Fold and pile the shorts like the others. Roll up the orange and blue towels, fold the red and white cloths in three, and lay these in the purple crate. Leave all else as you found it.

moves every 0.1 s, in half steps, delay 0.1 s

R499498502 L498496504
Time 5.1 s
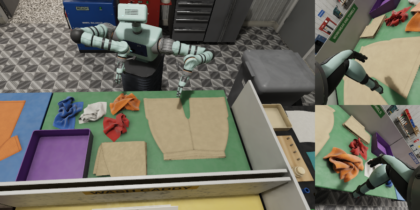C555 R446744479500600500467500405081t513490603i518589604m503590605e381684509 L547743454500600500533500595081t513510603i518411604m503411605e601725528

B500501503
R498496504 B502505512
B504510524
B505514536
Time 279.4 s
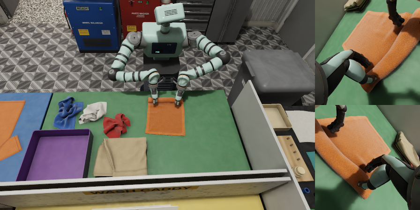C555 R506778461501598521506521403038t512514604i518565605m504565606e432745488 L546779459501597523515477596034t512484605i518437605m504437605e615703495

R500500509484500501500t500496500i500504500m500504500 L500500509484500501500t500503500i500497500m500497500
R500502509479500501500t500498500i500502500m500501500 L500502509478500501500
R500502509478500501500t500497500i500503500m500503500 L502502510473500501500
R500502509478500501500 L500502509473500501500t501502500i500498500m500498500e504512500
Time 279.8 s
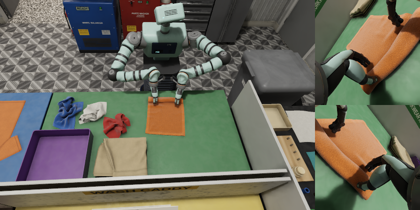C555 R506779462500600508506508401045t512511605i518569605m503568606e431747489 L546779460501600510515490598040t512487605i518434605m504434605e616705496

R501502507479500501500t500497500i500502500m500503500 L500504509475500501500t501502500e503514499
R501504507479500501500i500502500 L498504508477500502500i500498500
R500504509479500501500t500497500i500502500m500502500 L501504507479500501500t500502500i500498500m500498500
R500504509479500501500 L501504507478500501500m500499500
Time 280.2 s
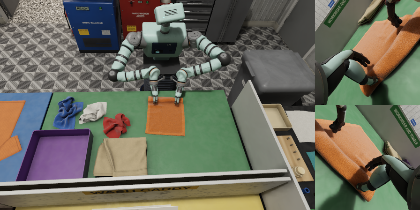C555 R506781462500600492506492400051t512508605i518571605m503571606e431750491 L546781461499600491515509598043t513489605i518432605m504432605e618708496

R500504504478500501500 L499504506473500501500
R500506504475500501500 L499506506471500502500
R500506504472500502500 L500508504471500502500
R500506504472500502500t501503500i500498500m500497500 L500508504471500502500t500498500i500502500m500502500
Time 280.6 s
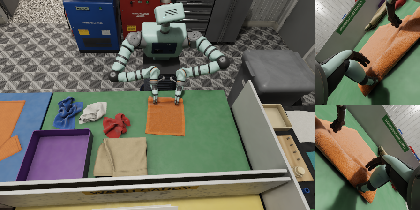C555 R506782463499597475506475403053t512506605i518572605m503572606e431754493 L546782461499596471515529595045t513489605i518431605m504432605e618715496

R499504502479500501500t501504500m500498499 L499506502478500501500t500496500e496532498
R500504496488500501500t501502500 L500508496484500501500t501499500m500502500
R500504491491500500500t500502500i500499500m500499500 L500506491487500500500t501500500i500501500
R499504493489500499500t500504500i500497500m500498500 L501506494488500501500t501497500i500504500m500502500
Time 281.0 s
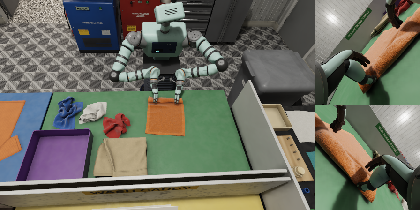C555 R506782462498592462507462408047t512510604i518570605m503570605e431757494 L546782461498590456515543589038t512484604i518433605m504434605e618721496

R500504496488500501500i500495500m500495500 L501506494487500500500t500500501i500505500m500505500
R500504496488500501500t501503500i500495500m500495500 L501506494485500499500t500501501i500502500m500502500
R500504496487500500500i500495500m500495500 L501504494482498500500t500498500i500503499m500503499e493522497
R500502496487500500500i500499500m500500501 L500504496482498500500t500500501i500505500m500505500
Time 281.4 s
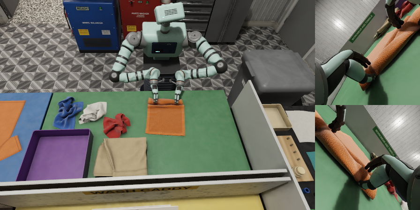C555 R506782461498589454507454411036t512517604i518565605m504565605e431757495 L546782460497585447514552584029t513478604i518437605m504437605e618725496

R498502495488500501500t501503500i500496499m500499500 L500504496487500499500
R498500495489500499500t501503500m500498499 L500502496492500498500t500500501i500504500m500505500
R498500495489500499500m500498499e502492496 L500500496493500501500t500503501i500501500m500501500
R500498496488500501500t500501500i500498500m500498500 L502500496493500501500t501499500i500504499m500502499
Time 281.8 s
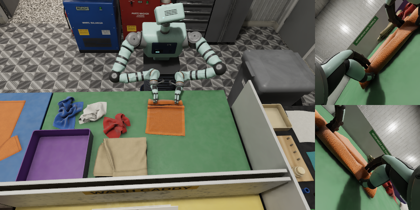C555 R506782460498584446507447416028t513521603i518561605m504563605e431758495 L545782459497580440514560579019t512474604i518442605m504442605e617729496

R500496496487502500500 L502500496492500498500
R500498496484502501500t500501500i500498500 L502498496491500500500t500498500
R499498497481500502500m500499500 L499498497488500501500t500499500m500501500
R499498497479498501500t500501500i500498500m500498500 L498498499487500500500i500501500
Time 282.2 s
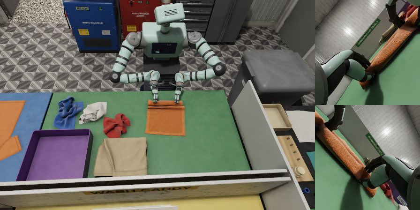C555 R506782458497578437507438422025t513523603i518559605m504562605e431758495 L546782457496576435514565575016t513473603i518445604m504444604e617731496

R500498500487500500500t500501500 L500498500m500501500
Rt500501500 Lt500499500i500501500m500501500
Rt500502500i500499500m500499500 Lm500501500
Ri500499500m500499500 Li500501500m500501500
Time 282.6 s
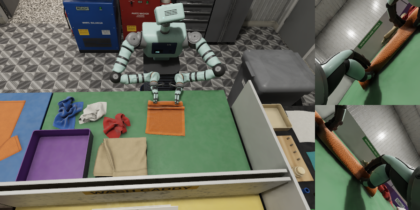C555 R506782458497573431507432427023t513524603i518558605m504560605e432759495 L546782457497573431514568572014t513472603i518446604m504445605e617733497

Lt500499500m500501500
Rt500501500i500498500m500499500 Li500502500
Rt500501500m500499500 Lm500501500
Rm500498500 Lt500499500m500502500
Rt500501500i500499500
R499494502504500500500t500502500e499488493 L499494502505500498500t500498500i500501500
R499490502516500499500i500499500m500499500 L499490502516500499500
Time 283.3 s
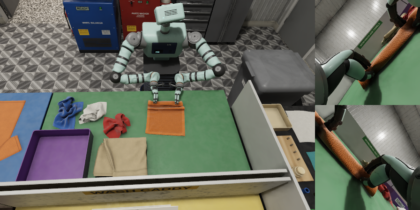C555 R506782458497573432507432427018t513526603i518555605m504558605e432759495 L546782457497573431514568572012t513471604i518448605m504446605e617733497

R500486500525500499500i500499500 L500488500525500499500i500502500m500501500e503456495
R499486502528500498500t500501500i500499500m500499500 L501486503528500498500t500498500e503450495
R499486502527500499500t500501500i500499500m500499500 L501486503528500498500m500502500e502452496
R501486503527500499500i500499500m500499500 L500488500527498499500t500497499i500502499e504454497
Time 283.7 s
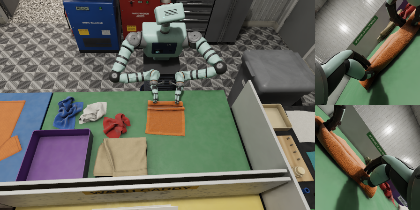C555 R506781458497583444506444417016t513527603i518554605m504557605e431756494 L546781457498583444515556582010t513470604i518449605m504447605e617725496

R500488500528500498500t500501500i500499500m500499500 L500488500527498499500
R500490500528500498500i500499500m500499500 L499488502528500498500i500502500m500501500
R500490500527500499500t500501500i500499500 L499488502529500498500
R500488500527500499500i500499500m500499500e501480489 L500488500529500500500
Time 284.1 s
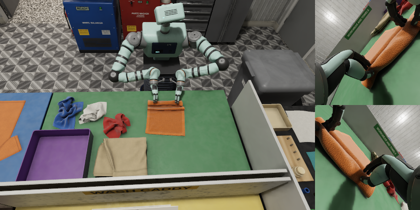C555 R506779458498593463506463407013t514528603i518553605m504556605e431754493 L546779458499593462515538591007t513469603i518450604m504449605e618716496

R500490500528500498500t500501500i500499500e499476488 L498490499527500499500m500501500
R501492498528500498500i500499500m500499500 L499492497528500498500
R500494496529500498500t499501500i500499500m500499500 L500494496529500498500t500498500
R500494496529500498500t499499501i500499500m500496500 L500494496531500499500e489468499
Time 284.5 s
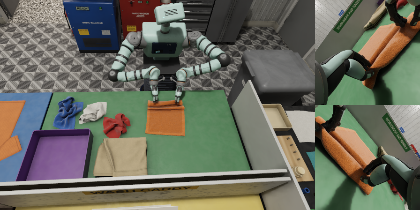C555 R506778458499598481506481402012t514529603i517552605m504555605e431750491 L546778458499598480515520597007t513469603i518450605m504449605e618708496

R499494497529500498500m500499500 L500494496532500497500
R497492496529500498500t500498501i500500501m500499500 L499494497530500497500i500502500m500501500
R498494495531500499500t500501500 L500494496529500498500t500499500
R499496493527500499500t500500501m500499500 L501494494527500499500i500501500
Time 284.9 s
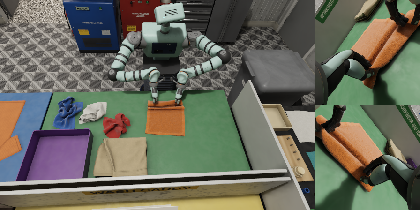C555 R506777458500600506506506400011t513528604i517551605m504553605e431746488 L546778457501600507515493599006t513469604i518450605m504450605e615702496

R502498496514500498500t500502499i500498499 L500496496515500501500t500499500
Rt500499500i500499500m500499500 Lt500499500
R498496504500500500500t500499500
L500498504
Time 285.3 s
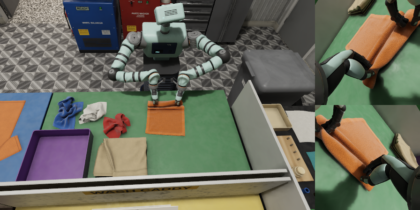C555 R506777457501598519506519402009t513529604i517550605m504552605e432744487 L546777456500598519515481597007t513470604i518451605m504451605e614701495

Lt500499500
hold
hold
R500498500493500501500 L501496503496500500500t500500499
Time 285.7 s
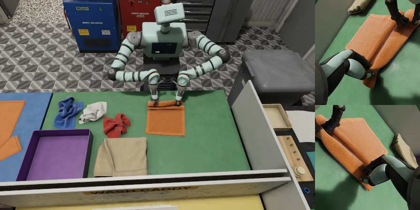C555 R506777457501598519506519402011t513528604i517551606m504551605e432744487 L546777456501598519515481597007t513470605i518451605m504451605e614701495

R499498497484500501500 L500496504489500499500t500501500
R500498496479500501500 L500496504487500500500
R500498496479500501500 L500498504487500500500m500499500
R499500493479500501500 L500498504487500500500t500499500m500500501
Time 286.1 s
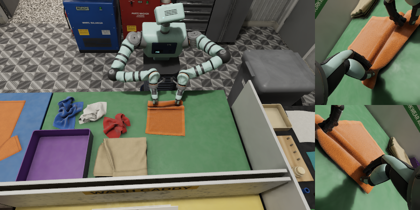C555 R506777456500600508506508400011t513528604i517551606m504551605e431745488 L546777457501599511515489598008t513471605i518451605m504451605e615701496

R500502491479500501500 L500500504484500501500
R501506494485500499500 L501500507481500502500m500501500
R501510498491500500500 L500502509479500501500
R499510502 L499504511478500501500
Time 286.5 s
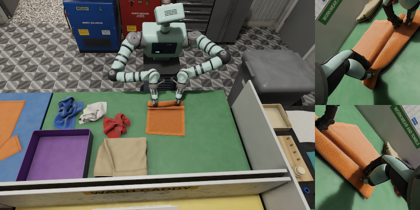C555 R505779453500600495506495400011t513528604i517551606m504551605e431748490 L546778457500600499515501599008t513471605i518451605m504451605e616703496

R500510504 L500504513478500501500
R501506512498500499500 L499504515479500501500i499500500
R500500518 L501502516482500500500
R501498522 L500502518485500499500t499499500
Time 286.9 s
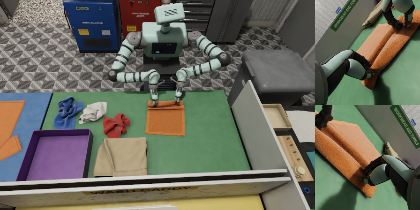C555 R506781454500600493506493400011t513528604i517551606m504551605e431750491 L546779459499598483515517597007t513471605i518450605m504451605e617708496

R501496522 L500502518484500501500i500501500
R501496522 L502504519484500501500e499518497
R501496521 L502504519484500501500
R501498521 L500502520485500499500
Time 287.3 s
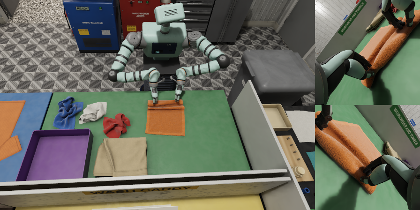C555 R506781459500600493506493400011t513528604i517551606m504551605e430751491 L546780462499596471515529595007t512470605i517451605m504451605e618712496

R502498523 L500502520485500499500
R501496522 L500504518484500501500t500499499
R501496522 L500504518484500501500i501501500
R501498522 L500504518484500501500
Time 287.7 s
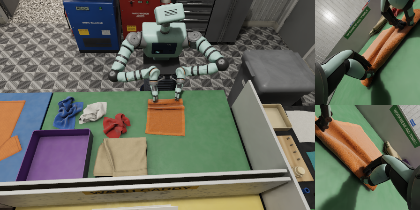C555 R506781463500600493506493400011t513528604i517551606m504551605e431752491 L546781466498591460515540590007t512470604i517451606m504451605e618718495

R501498522 L500504520484500501500
R501496522 L500504518485500499500t501500500
R501496521t500499500i500501500 L500502518487500500500t500503500i500498499m500497500e496524500
R502494514497500501500 L500500513t500504500i499497499
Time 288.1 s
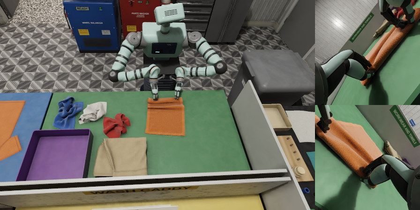C555 R506781468500600493506493400011t513528604i517551606m504551605e431752491 L546782469498586449514551585007t513470604i518451606m504451605e618726496

R501492507496500500500m500501500 L500498509502500501500t500503500
R500490504495500502500 L499498506507500499500t500504500i500495500m500496500
R498490504493500501500t500499500i500501500 L499498506
R500490504494500499500 L499498506504500500500t500505500i500495500m500495500
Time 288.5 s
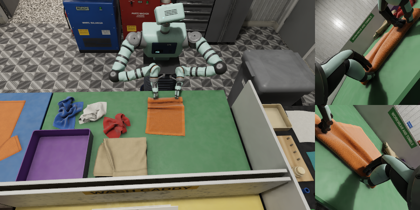C555 R506780469499599490506490401012t513527604i517552606m504552605e432752491 L546782470498587450514550586016t513475604i518446605m504447605e617727496

R501488503496500500500 L499498506t500503500i500498500m500497500
R501488503496500500500 L499498506503500499500t500506500i500495500m500495500
R500488504493500501500t500498500i500502500m500502500 L501496507503500499500t500503500i500497500m500498500
R500486504488500501500 L500486504504500500500t500504500i500496500m500496500
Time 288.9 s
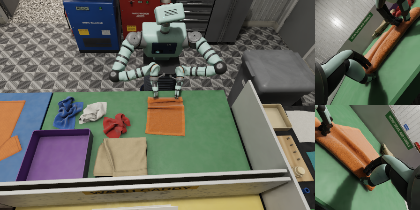C555 R506778469499599486506486401014t513526604i517553606m504552605e432752491 L546783471498588452515548587026t512480604i518442605m504441605e617727496

R501482507485500499500 L499476502506500501500
R500480509484500501500t500498500i500502500m500503500 L500470500509500500500t500503500i500497500m500497500
R500480509484500501500m500502500 L498468499507500499500m500498500e501460498
R501480507487500500500t500497500i500503500m500503500 L498470499507500499500t500502500m500498500
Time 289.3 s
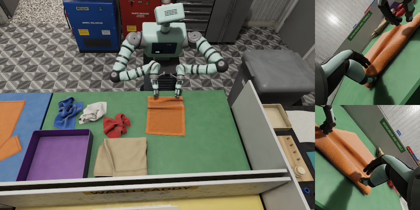C555 R506775470499597475506475403019t512524604i518555606m504555605e433753491 L547778471498590457515543589032t512483604i518438605m504438605e619722496

R499480506488500501500i500502500 L500470500507500499500t500502500i500498500m500498500
R499480506488500501500t500496500i500504500m500504500 L501470498507500499500
R501480507491500500500m500503500 L498470499506500501500
R502486505496500500500 L499480502
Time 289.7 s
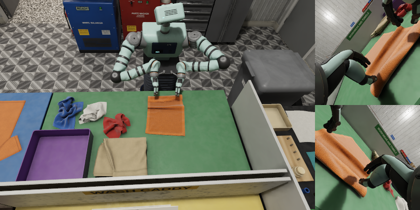C555 R506771470499594466506466406026t512520604i518559606m504559605e434754491 L546772471498592462515538591036t512485604i518436605m504436605e619715497

R500494504497500501500 L499492502
hold
L499496502
hold
hold
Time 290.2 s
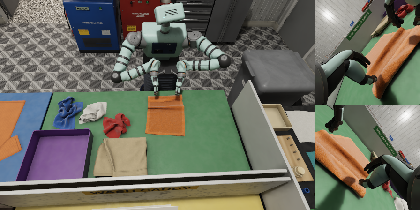C555 R506770470498594465506465407028t512519604i518560606m504560605e435755491 L546771471498593463515537592036t512485604i518436605m504436605e620713497

hold
R500496504
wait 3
Lt511496501i500492501m500497501
Lt533479495i501475497m500487502
Lt544461482i503459488m500457496
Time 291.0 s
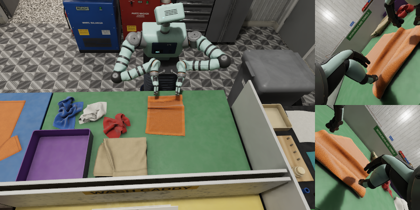C555 R506770471498594465506465407028t512519604i518560606m504560605e435755491 L546771471498593463515537592037t515485604i518434605m504435605e620713497

Lt533447468i504456479m500444484
Lt503445462i503473483m500455479
Lt487462472i502487489m500477484
Lt489484488i501494494m500492492
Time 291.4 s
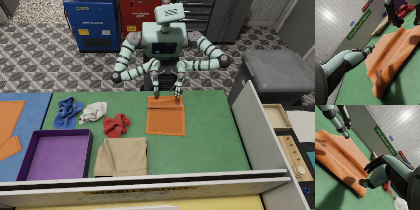C555 R506770471498594465506465407028t512519604i518560606m504560605e435755491 L546771471498593463515537592029t559423568i522385587m503377591e620713497

Lt493496499i500495495m500497496
Lt496498501m500498497
Rt510505500i501508500m500503501 Lm500498497
Rt533520494i502526498m500515504
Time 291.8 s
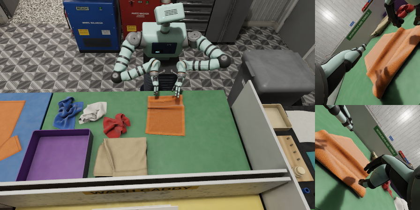C555 R506770471498594465506465407028t513519604i518560606m504560605e435755491 L546771471498593463515537592025t548414563i522380581m503373588e620713497

Rt543536482i503546487m500541499 Lt499499499
Rt532549469i504548477m500553488
Rt503551462i503531481m500545483
Rt489536472i501513490m500528482 Lt501500500
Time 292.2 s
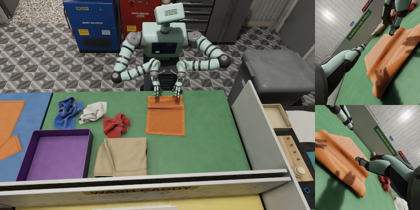C555 R506770471498594465506465407036t560560582i521610591m503608602e435755491 L546771471498593463515537592024t547413562i522379581m503373589e620713497

Rt490517487i501506495m500513489
Rt496506496i500504496m500507493
R501496503t497502499
R500496500t497501500 L499498497t499500500 B499500500
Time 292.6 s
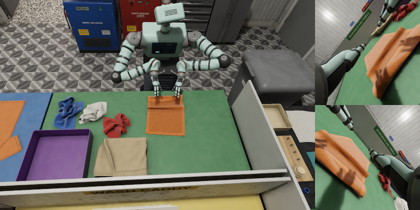C555 R506770471498594465506465407025t549586563i522620582m503628587e435755491 L546771471498593463515537592024t548413562i522379581m503373589e620713497

R501496494 L499498493 B496500500
R501496489 L501496489t500500501 B493500500
R500494487 L500494487t499499500 B491500501
R501494483 L500496482e500488500 B489500501
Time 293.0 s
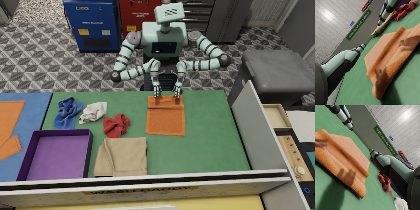C555 R506770470498594465507465407025t546587563i522621581m503629586e434753492 L546771470498593463515537592024t547413563i522379581m503373589e620712499

R501496478500502500500e494474490 L500498476t501500500 B487500500
R500496476 L499496473 B486500500
R500494476 L501496474 B486500501
R500498476 L501498474t499500500 B486500501
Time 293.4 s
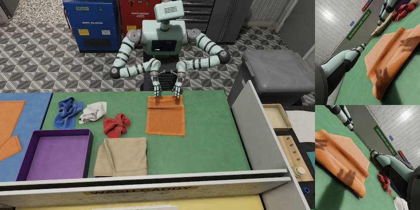C555 R506770470498594465506465406025t546587563i522621581m503629586e433749496 L546771471498593463515537592024t548413562i522379581m503373589e620710505

R500496476 L500498476 B486500501
R499496478 L499496478t498499500 B488500501
R501496483 L499496484 B490500500
R501498487 L500498487 B493500500
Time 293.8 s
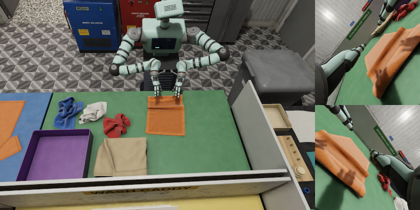C555 R506770471498594465506465406025t546587563i522621581m503629586e432746501 L547770471498593463514537592024t547413562i522379581m503373589e620710511

R499498493 L499498493t499500500 B495500500
hold
L500496500t501500500
hold
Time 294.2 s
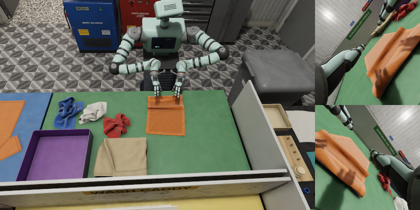C555 R506770471498594465506465406025t546587563i522621581m503629586e431745503 L546771471498593463514537592023t546412562i522379581m503373589e619710513

hold
hold
Lm500499499
Lt508507504i500504505m501500500
Lt519528517i498513513m500509507
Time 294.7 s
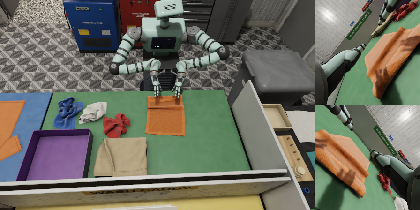C555 R506770471498594465506465406025t546587563i522621581m503629586e431745503 L546771471498593463514537592024t547413562i522379581m503373589e620710513

Lt511553532i497520517m500522514
Lt483571537i496526517m500532514
Lt451573525m500524509
Lt455548510i499512505m500515503
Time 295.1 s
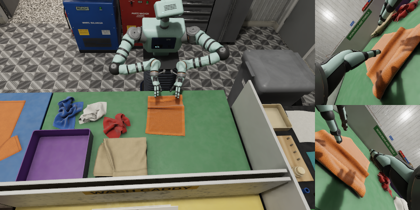C555 R506770471498594465506465406025t546587563i522621581m503629586e431745503 L546771471498593463514537592051t560461593i519399599m504395602e620710513

Lt472526499i500505502
Lt490511497m500503500
Lt495505498
Rt502499500i500499501
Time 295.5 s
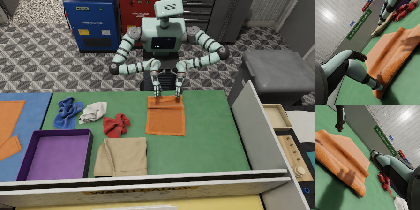C555 R506770471498594465506465406025t546587563i522621581m503629586e431745503 L546771471498593463514537592081t516509604i518411604m504410605e620710513

Rt515486508i499493508m500495505
Rt519463523i497485514m500484512 Lt499500500
Rt503439536i496478518m500471517
Rt468425534i497479514m500469513
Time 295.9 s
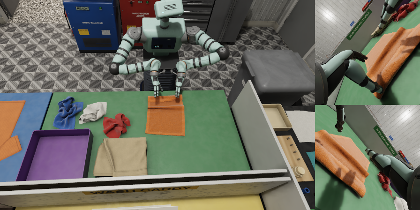C555 R506770471498594465506465406032t560574571i521614589m503622592e431745503 L546771471498593463514537592081t513510603i518411604m504410605e620710513

Rt453439521i498483509m500480507
Rt460462505m500489502
Rt479480498
Rt490490497
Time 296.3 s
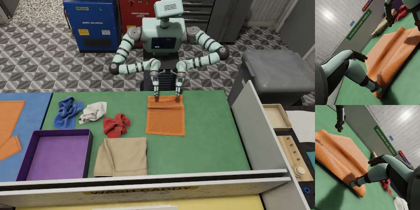C555 R506770471498594465506465406080t523499606i518591604m504592605e431745503 L546771471498593463514537592081t513510603i518411604m504410605e620710513

Rm500499500
hold
hold
hold
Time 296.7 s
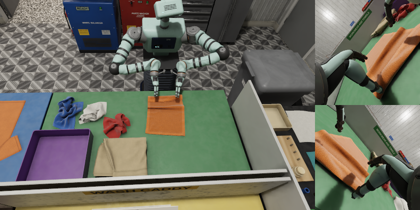C555 R506770471498594465506465406081t513489603i518589604m504590605e431745503 L546771471498593463514537592081t513510603i518411604m504410605e620710513

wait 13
R502504501503498499500t500503501i500497501m500496500 L499504506503502499500t500497501i500503501m500505500
R504512502506498501500t500506501i500494501 L499512511505502498500t500493501i500507501m500503500
R505516503508498502500t500506501m500494500 L499516511507504499500t500493501m500505500
R505516503506496501500t500508501i500496501m500499500 L499516511507504499500t500493501i500506500m500506500
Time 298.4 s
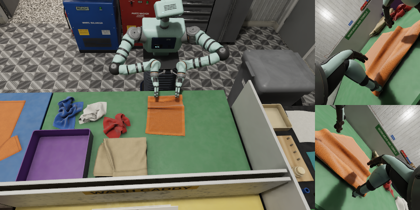C555 R507772471498595468507468405080t513493604i518585605m504587605e431745503 L546773472498594465516535592078t513506604i518416605m504413605e620710513

R505516503507496499500t500504500i500498500m500498500 L501514512507504499500t500494500i500505500
R504516500509496500500t500505500i500495500m500494500 L499514513508504497500t500494500i500506500m500507500
R504516500508496502500m500494500 L499516513508502497500t500494500i500506500
R504514502506496501500t500504500i500495500m500494500 L499516511507502499500t500494500i500506500m500505500
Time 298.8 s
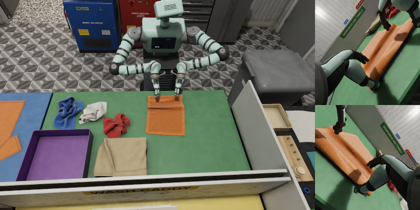C555 R508777470499596474510474404068t513500604i517580605m504581605e431746503 L546777474499596471519529594063t513498604i518423605m504421605e620711513

R504512502504498500500i500499500m500499500 L499512506506502501500m500505500
R502510501504500500500t500507500i500497500m500498500 L501508503504502500500t500496500i500504500m500505500
R499508502504500500500t500503500m500497500 L500508500504500500500m500505500
R499508502504500500500t500503500m500498500 L500508500504500500500t500496500i500503500m500501500
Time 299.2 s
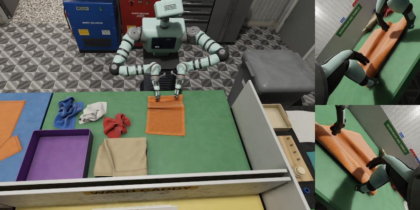C555 R509780470499597477511478403059t513505604i517576605m504578605e432747503 L546780475499597475520525595052t513493604i518429605m504427605e620712513

R500508500504500500500t500506500i500496500m500497500 L500508500504500500500t500492500i500505500m500501500
R500508500504500500500t499503500i500495500m500495500 L500508500504500500500t500497500i500503500m500505500
R500508500505500498500m500495500 L499510502504500500500t500498500m500502500e489498495
R500508500t500502500i500499500m500499500 L499508502504500500500t500496500i500503500m500503500e489498495
